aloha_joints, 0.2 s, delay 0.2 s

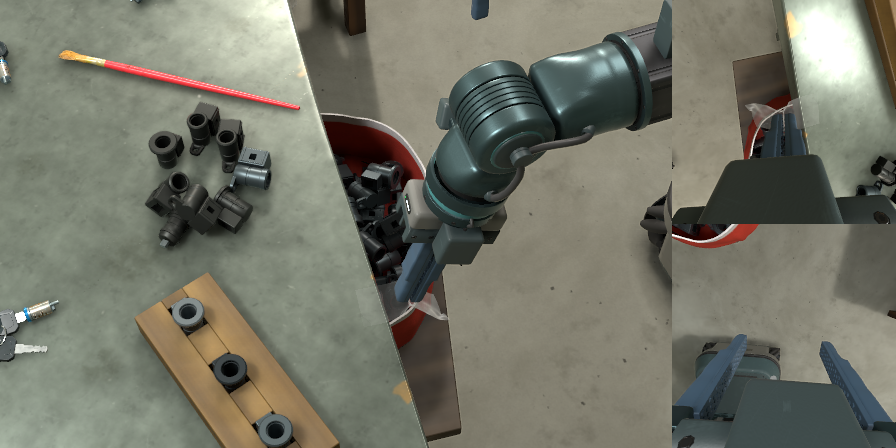R joints 5 80 112 0 -90 -5, 642 -222 768, 0 0 -100, 0 -100 0, 80. L joints -3 161 169 1 -73 80, 849 128 778, 28 -4 -96, 94 -21 29, 1. Torso joints 517. Camera 1050 599 1671, -15 -53 -84, -94 35 -5
[-0.046, 0.161, 0.169, 0.024, -1.279, 1.399, 0.02, 0.087, 0.080, 0.112, 0.000, -1.572, -0.087, 1.00, 0.517]

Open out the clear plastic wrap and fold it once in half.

[-0.043, 0.146, 0.155, 0.018, -1.289, 1.489, 0.04, 0.087, 0.080, 0.112, 0.000, -1.571, -0.087, 1.00, 0.518]
